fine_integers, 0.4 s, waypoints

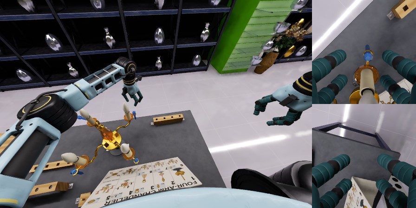R 275 -470 400, 0 0 -100, -96 -27 0, 33, tips 18 -25 131, 19 24 131, -19 24 131, -19 -24 131. L 567 46 266, -1 2 -100, -68 -73 -1, 43, tips 18 30 131, 19 -30 131, -19 -30 131, -19 30 131. Base. Head -10 50. Camera 129 -15 736, 63 -11 -77, -17 -98 0
27505,-46955,39988,25078,-18918,21,3261,1838,-2464,13095,1857,2417,13087,-1857,2406,13104,-1857,-2445,13129,56706,4556,26601,-29027,11501,280,4340,1849,2995,13130,1857,-2965,13116,-1857,-3026,13106,-1857,2978,13089,0,0,0,-1738,8738

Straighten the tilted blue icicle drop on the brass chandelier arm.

27530,-46989,39972,25068,-18909,23,3317,1809,-2474,13106,1857,2516,13073,-1857,2419,13106,-1857,-2438,13133,58037,11056,34785,-30782,5908,1763,4385,1849,3016,13133,1857,-2971,13120,-1857,-2954,13132,-1857,3013,13094,-3,0,0,-1733,8738
